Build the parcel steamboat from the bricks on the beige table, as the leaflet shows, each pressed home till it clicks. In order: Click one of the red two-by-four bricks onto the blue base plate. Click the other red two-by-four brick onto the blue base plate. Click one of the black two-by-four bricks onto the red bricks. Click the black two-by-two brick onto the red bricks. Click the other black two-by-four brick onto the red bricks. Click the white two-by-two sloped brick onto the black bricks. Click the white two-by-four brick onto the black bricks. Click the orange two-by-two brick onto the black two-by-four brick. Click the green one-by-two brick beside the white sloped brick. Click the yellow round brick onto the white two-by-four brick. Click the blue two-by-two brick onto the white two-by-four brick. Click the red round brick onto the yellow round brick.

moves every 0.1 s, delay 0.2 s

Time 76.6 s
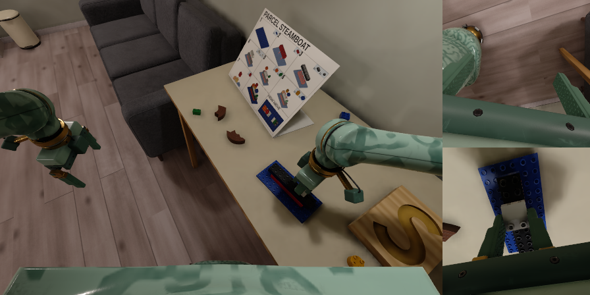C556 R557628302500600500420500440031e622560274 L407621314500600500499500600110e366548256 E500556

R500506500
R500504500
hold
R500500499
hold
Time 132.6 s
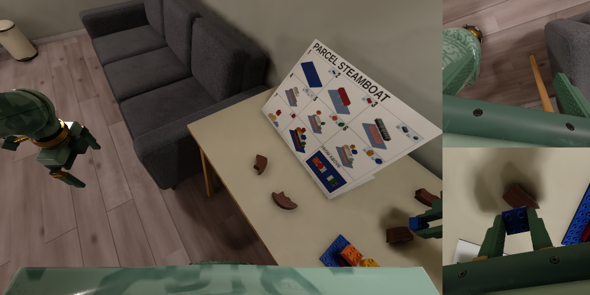C556 R623625276500600500450500413031e637527219 L407621314500600500499500600110e366548257 E500556

hold
B498499499
B490496494
B479492487
B469488479
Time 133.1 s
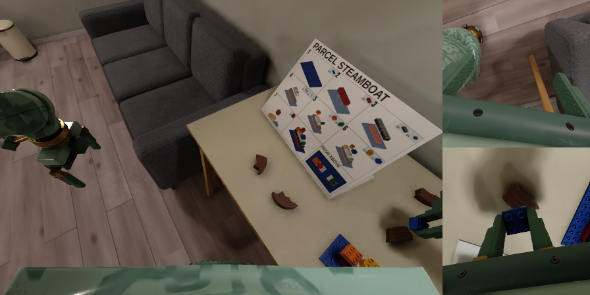C556 R623625276500600500450500413031e637527219 L407621314500600500499500600110e366548256 E500556

B460485473
B453483469
B449482466
B447481464
B447481464
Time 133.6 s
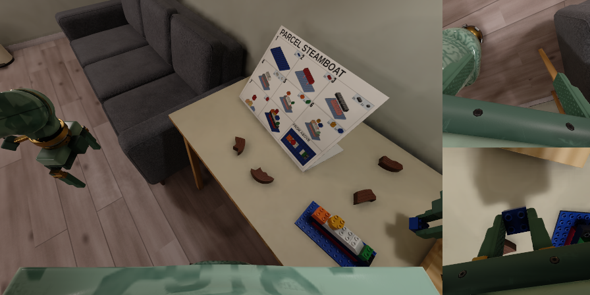C556 R623625276500600500450500413031e636527223 L407621314500600500499500600110e365548257 E500556

B450482467
B455484471
B463486476
B473490482
B484494489
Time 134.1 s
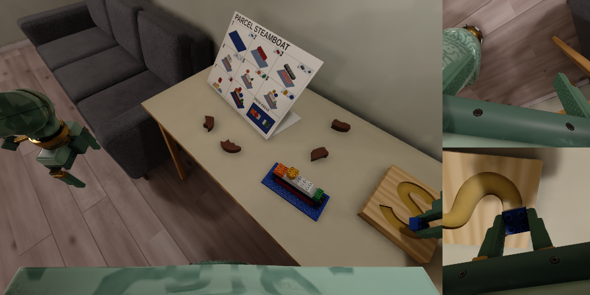C556 R622625276500600500450500413031e636527223 L407621314499600500499500600110e365549258 E500556

hold
hold
hold
hold
hold
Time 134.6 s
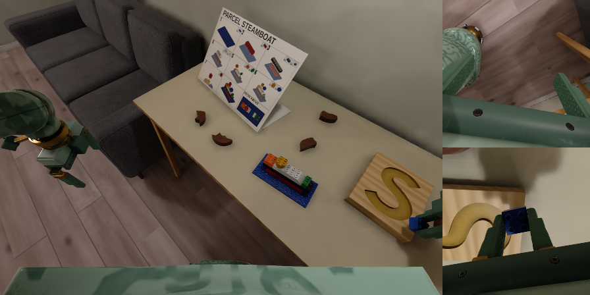C556 R623625276500600500450500413031e637527219 L407621314500600500499500600110e366548256 E500556

hold
hold
R488496507499501498500
R475493515498502496500
R464491521497502495500
